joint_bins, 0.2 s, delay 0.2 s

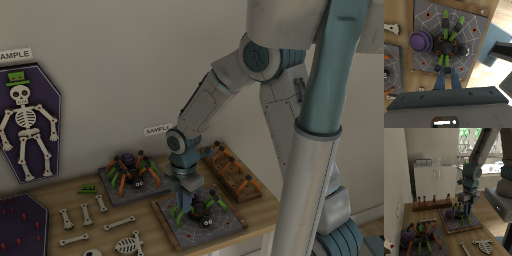R joints -25 24 9 125 -7 32 99, 394 216 79, -1 -2 -100, -86 -51 2, 13. Torso joints 501. Base. Camera -430 365 846, 83 -17 -52, -18 -98 2

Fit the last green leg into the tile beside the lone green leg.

128 129 128 128 128 127 128 0 128 128 128 128
